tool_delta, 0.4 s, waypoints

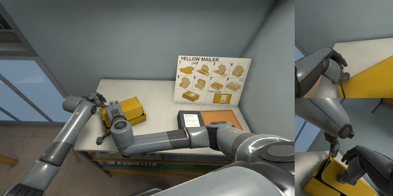R -174 560 356, -16 90 40, -36 -44 82, 44, tips 17 16 123, 26 77 125, 6 77 124, -15 77 121. L -267 627 481, 42 89 15, 33 0 -94, 20, tips 18 -28 123, 25 -65 125, 6 -65 125, -14 -65 121. Base. Head -17 50. Camera 693, 0 77 64, 100 0 0

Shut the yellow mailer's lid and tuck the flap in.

R500510507499500500486t502505500i500500500r500500500 L498504506500500500511t498510502i500500499m500500500r500500500 B500500500 E500500
